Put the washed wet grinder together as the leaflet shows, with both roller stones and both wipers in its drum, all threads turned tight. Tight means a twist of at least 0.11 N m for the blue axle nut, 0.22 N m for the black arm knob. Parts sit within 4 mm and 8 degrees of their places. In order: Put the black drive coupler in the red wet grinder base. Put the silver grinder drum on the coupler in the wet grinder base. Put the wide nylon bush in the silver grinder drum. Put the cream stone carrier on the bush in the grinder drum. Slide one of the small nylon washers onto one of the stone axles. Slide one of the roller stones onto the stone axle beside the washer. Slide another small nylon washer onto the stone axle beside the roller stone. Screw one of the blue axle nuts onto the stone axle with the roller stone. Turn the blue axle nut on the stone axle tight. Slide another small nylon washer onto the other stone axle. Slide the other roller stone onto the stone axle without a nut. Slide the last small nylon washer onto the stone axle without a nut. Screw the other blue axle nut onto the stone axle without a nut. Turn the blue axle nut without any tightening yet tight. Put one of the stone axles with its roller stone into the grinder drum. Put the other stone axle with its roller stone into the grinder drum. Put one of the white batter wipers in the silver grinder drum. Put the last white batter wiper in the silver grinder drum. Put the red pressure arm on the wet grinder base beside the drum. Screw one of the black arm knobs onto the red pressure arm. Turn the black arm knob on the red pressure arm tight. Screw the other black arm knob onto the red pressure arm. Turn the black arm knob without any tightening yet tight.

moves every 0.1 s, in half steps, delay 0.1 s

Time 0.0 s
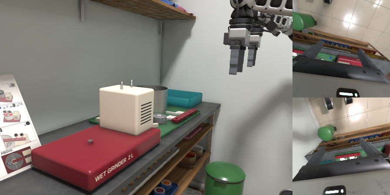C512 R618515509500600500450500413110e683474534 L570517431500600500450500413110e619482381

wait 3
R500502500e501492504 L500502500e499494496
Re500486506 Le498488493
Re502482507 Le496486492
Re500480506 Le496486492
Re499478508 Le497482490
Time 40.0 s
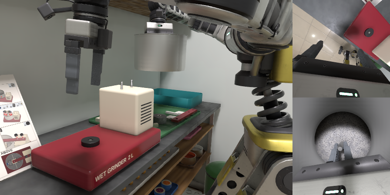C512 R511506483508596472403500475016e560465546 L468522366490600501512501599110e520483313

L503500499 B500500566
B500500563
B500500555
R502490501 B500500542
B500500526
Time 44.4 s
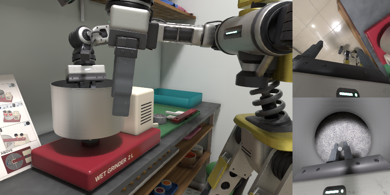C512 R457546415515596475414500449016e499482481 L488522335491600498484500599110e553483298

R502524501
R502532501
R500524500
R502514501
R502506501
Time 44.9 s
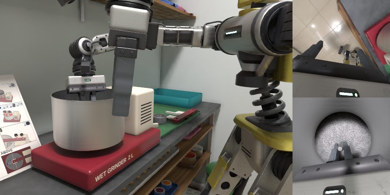C512 R457555415515596475414500449016e499487480 L488522335491600498484500599110e553483298

R499500502
R499500502
R502504501
R502506501
R502500501
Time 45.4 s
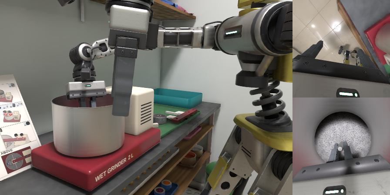C512 R457559415515596475414500449016e499489479 L488522335491600498484500599110e553483298

hold
hold
R499488502
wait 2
R502488501
R503498499500500500514
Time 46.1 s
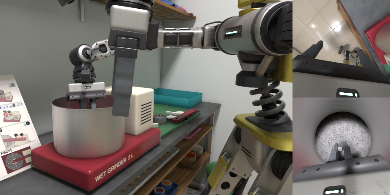C512 R457559415515596475414500449016e499490479 L488522335491600498484500599110e553483298

hold
hold
hold
hold
R502488501
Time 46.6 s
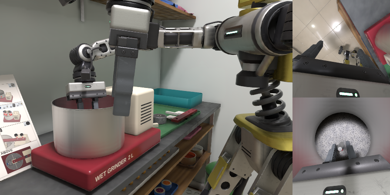C512 R457559415515596475414500449030e499490479 L488522335490600498484500599110e553483298

R502464501
R508436503502506501500
R519418507503512499500
R543414511506528496500
R572420519511546491516
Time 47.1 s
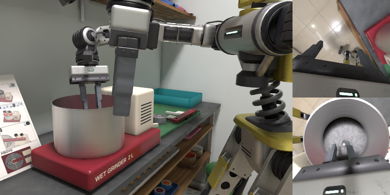C512 R460544416513596475411501455030e499482483 L488522335490600498484500599110e553483298

R590424527514556490500
R594426533514562490500e533414556
R591432544516566491500
R587440560517568489500
R578454580514568490500
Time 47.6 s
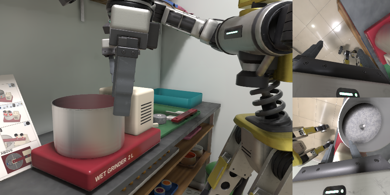C512 R484524425508598482401510510046e506461499 L488522335490600498484500599110e553483298

R568468598513568492500
R555484610513568494500
R544498617513566494500e573490589
R533516619513564494500e572506584
R523536618512564496500e568524579
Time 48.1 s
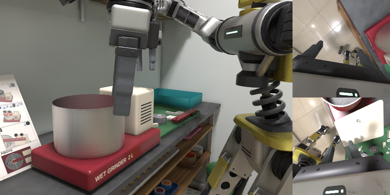C512 R499519453504599489427511567046e524452522 L488522335490600498484500599110e553483298

R511560610511564498500e551556573
R501580596511562499500e535582565
R491596581511558499500e520588547
R483604568509554499500e511572529
R483602555508546501500e506562519
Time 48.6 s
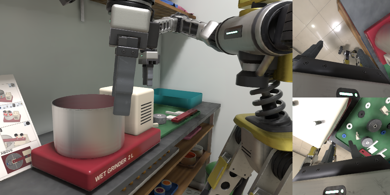C512 R500539479501600496475504597046e536468540 L488522335490600498484500599110e553483298

R484598545508536503500e501554511
R490592530504524501500e496546505
R495586515502512501500e488538498
R498582506502504501500e480530491
R499580502e477528488
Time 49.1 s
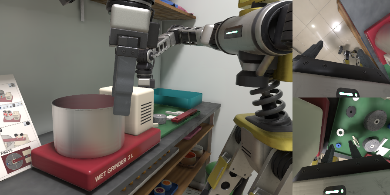C512 R497564487500600500500500600046e536481543 L488522335490600498484500599110e553483298

R498568499e484534492
R500552500
R500530500
R500512500
R500502500
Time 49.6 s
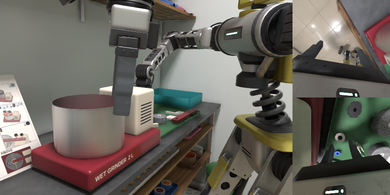C512 R497578487500600500500500600046e531488540 L488522335490600498484500599110e553484298

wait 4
R498502499
hold
hold
R490518499
R482538498
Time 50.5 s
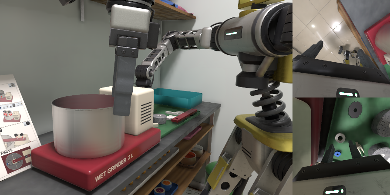C512 R497578487500600500500500600046e531489540 L488522335490600498484500599110e553484298

R484544499
R492536499
R497522501499502502500
hold
hold
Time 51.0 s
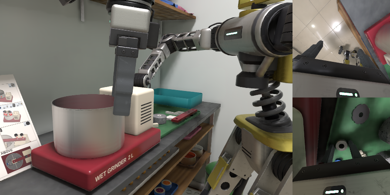C512 R494588487500600500500500600046e527492537 L488522335490600498484500599110e553484298

R500498500500500500460
R500500500500500500460
R500500500500500500460
R500500500500500500490
R500500500500500500490
R500500500500500500490
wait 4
R500476500
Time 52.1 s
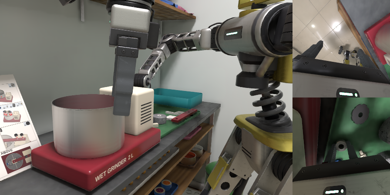C512 R494588487500600500501500600033e527493537 L488522335490600498484500599110e553484298

R500452500
R500430500
R502420501e521468518
R500414500e523464514
R500414500
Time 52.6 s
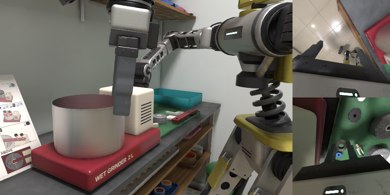C512 R494574487499600500501500600033e532487541 L488522335490600498484500599110e553483298

R500412500
R500408500
R500400500
R499390496501498498500
R494386485e496460492
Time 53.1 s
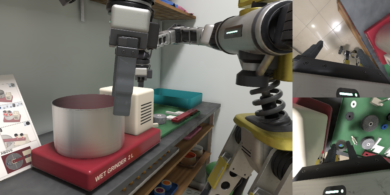C512 R494548487499600500501500600033e537480544 L488522335490600498484500599110e553483298

R487388470500498500500e481452481
R472404446500498500500e456448462
R462424421500496500500
R455454404
R452478394500498500500
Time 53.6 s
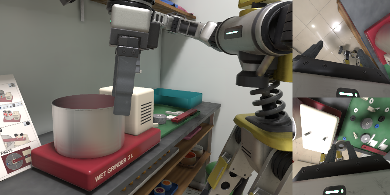C512 R489521476500600500498500600033e529468536 L488522335490600498484500599110e553483298

R449492389500496500500
R448500389
R448508389499496502500e441492397
R449516389e450498394
R450530394497498501500e456512394
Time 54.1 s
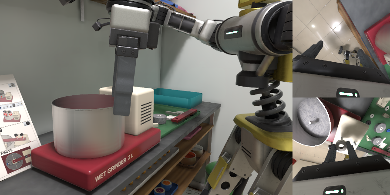C512 R476518446500600501495499600033e510462509 L488522335490600498484500599110e553483298

R451544398497496501500
R457554411
R464558426499498502500
R472548448
R480534467499498502500
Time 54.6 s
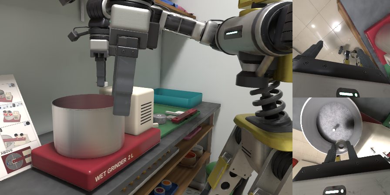C512 R464530420501600500492500600033e501469482 L488522335490600498484500599110e553483298

R490518486
R497508497
hold
hold
hold
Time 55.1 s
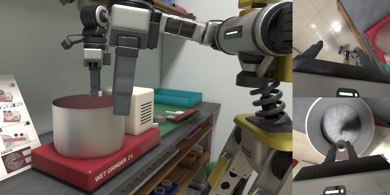C512 R462534415500600500491500600033e500472476 L488522335490600498484500599110e553483298

hold
R489512501
R481526500
R480540497
R482548498
R488544498
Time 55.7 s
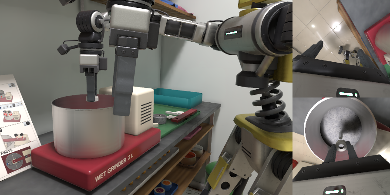C512 R459540415500600500492500600033e500476474 L488522335490600498484500599110e553483298

R496534501
R499522502
R500518500
R500516500
R500520500
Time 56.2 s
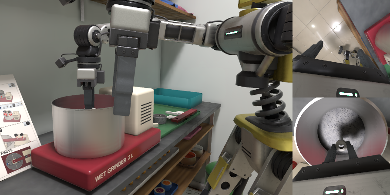C512 R457548415500600500491500600033e499481473 L488522335490600498484500599110e553483298

R500530500
R500542500
R500548500
R500548500
R500544500
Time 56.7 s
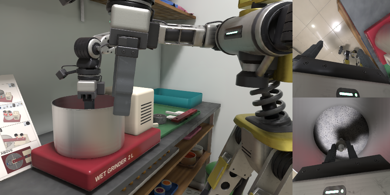C512 R457557415500600500492500600033e499486472 L488522335490600498484500599110e553483298

R500538500
R500522500501500503500
R500508500
hold
hold
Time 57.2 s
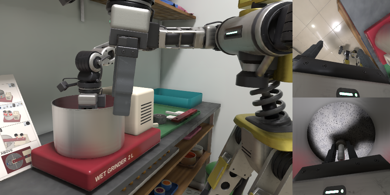C512 R457565415499600500491500600033e499490471 L488522335490600498484500599110e553483298

hold
R500500500500500500514
hold
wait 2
R500496500
R500478500
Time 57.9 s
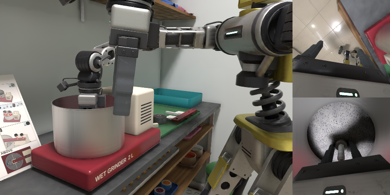C512 R457565415499600500491500600047e499490471 L488522335490600498484500599110e553483298

R500454500
R499430502
R500414506501504498500
R499408527501514498500
R497410552500522500500
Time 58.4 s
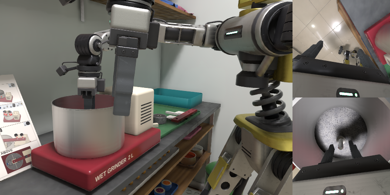C512 R457551416499600500493500600047e499482473 L488522335490600498484500599110e553483298

R496416573500532500500
R496424585499538497497
R494436595498542499500e518458576
R493452606500544500500e524466578
R492476614501544498500e526482579
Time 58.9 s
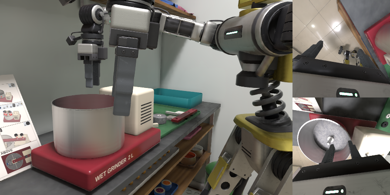C512 R456529436499600499523501597044e502469492 L488522335490600498484500599110e553483298

R492498616501544498500
R492518614501544498500
R493532612501542498500
R493540612500540500500
R491544611500540500500
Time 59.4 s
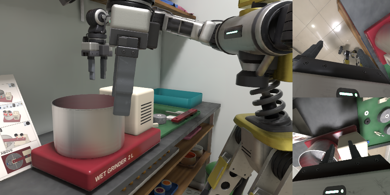C512 R453530466500600500560500580044e509469512 L488522335490600498484500599110e553483298

R492544609500540500500
R492544609502540501500
R494544610502540501500
R492542607500540500500
R493540599500538500500e514514520
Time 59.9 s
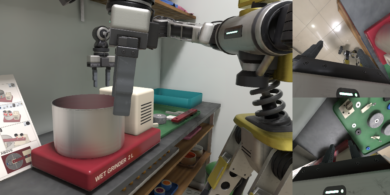C512 R451542497499600500586500551044e516475526 L488522335490600498484500599110e553483298

R495536589500532500500e512512515
R496524566500524500500e509516511
R498518544500516500500e502512505
R497508522502508501500e500502500
Re500502500
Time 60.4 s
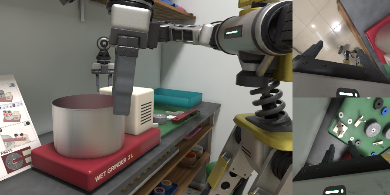C512 R450550517500600499596500526044e519480530 L488522335490600498484500599110e553483298

hold
hold
R497518509
R496536518
R495552515
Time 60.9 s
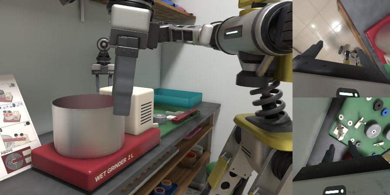C512 R449552519500600500597500526044e519481529 L488522335490600498484500599110e553483298

R497560509
R499566504
R500564500500498500500
R500552500
R500540500500500500500
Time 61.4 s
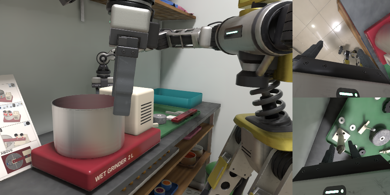C512 R449568521500600500597500526044e516489527 L488522335490600498484500599110e553483298

R500522500
hold
hold
R500500500500500500460
R500500500500500500460
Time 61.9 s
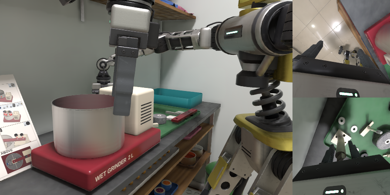C512 R449573521500600500597500526044e515492526 L488522335490600498484500599110e553483298

R500500500500500500460
R500500500500500500490
R500500500500500500490
R500500500500500500490
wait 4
R499476497
R497450490499500502500
R490432467502500507500
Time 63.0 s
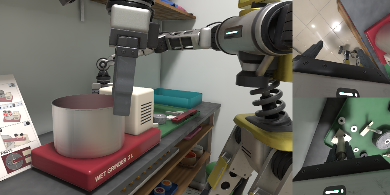C512 R448572521500600500596500526025e516491526 L488522335490600498484500599110e553483298

R486426438505500510500
R479422419506500513500e498452493
R478422410506498515500e493452485
R480424406505498517500e490454480
R482426405507498515500e486458472
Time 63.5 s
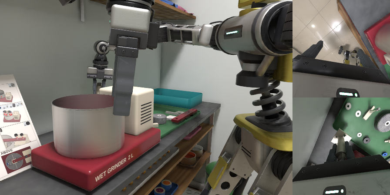C512 R444552505490599504596509527025e516479526 L488522335490600498484500599110e553483298

R487428402508500513500e481456462
R494428401508500513500
R501430401511500512500
R506434398511500510500
R512438398513502511500
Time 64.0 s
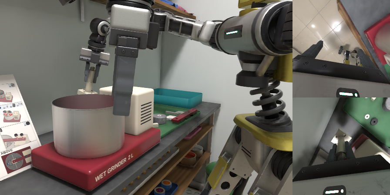C512 R442532478476596512594520528025e511467515 L488522335490600498484500599110e553483298

R516438398513502511500
R519440396514502509500
R519442396513502506500
R515454389500498500500e492474415
R513468382484494490500
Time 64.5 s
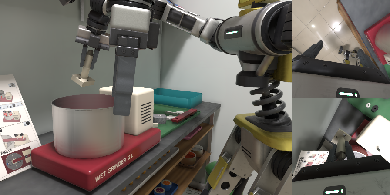C512 R447516450468592524592524530025e507457494 L488522335490600498484500599110e553483298

R521494378475494481500
R531518380474496472500
R540532391477498469500
R542536409483498469500
R535532436489498477500
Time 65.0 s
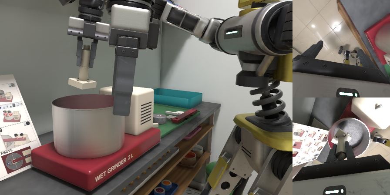C512 R454515418487599505595511529025e503461474 L488522335490600498484500599110e553483298

R523522457494500485500
R512510479496500492500
hold
hold
hold
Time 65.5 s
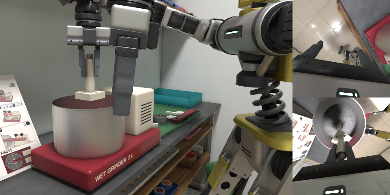C512 R460520408500600500595500530024e502467466 L488522335490600498484500599110e553483298

hold
R495508513
R491522526
R491538533
R491548531500502500500
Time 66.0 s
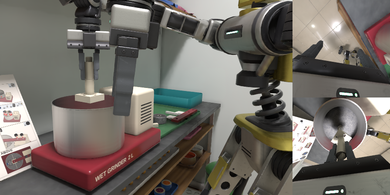C512 R458524411500600500595500530024e502467469 L488522335490600498484500599110e553483298

R495544520
R499536508
R499524502
R500516500
R500512500
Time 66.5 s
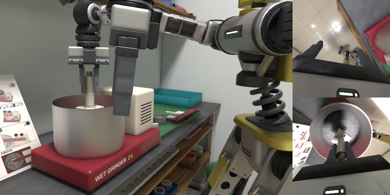C512 R458534415500600500596500529025e500472473 L488522335490600498484500599110e553483298

R500514500
R500524500
R500534500
R500540500
R500540500
